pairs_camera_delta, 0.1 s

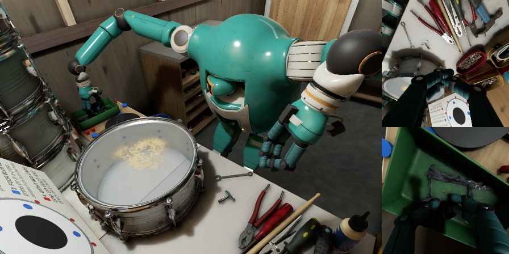R -485 -84 1081, 7 77 64, -25 63 -73, 22, tips 0 -20 145, 12 19 147, -12 19 147. L 163 76 438, -33 77 55, 2 59 -81, 0, tips 0 -1 139, 12 7 141, -12 1 145. Base. Camera 1378, -7 -77 -64

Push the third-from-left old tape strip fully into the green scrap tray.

R: position x=-2 y=-3 z=-1 rotation rx=+0.6 ry=+6.1 rz=+5.1 grip=+15 thumb thumb_x=+0 thumb_y=-10 thumb_z=+0 index index_x=+0 index_y=+10 index_z=+0 middle middle_x=+0 middle_y=+9 middle_z=+0 | L: thumb thumb_x=+0 thumb_y=+8 thumb_z=+3 index index_x=+0 index_y=-13 index_z=+7 middle middle_x=+0 middle_y=-7 middle_z=+3 | base forward=+0 left=+0 turn_left=+0.0
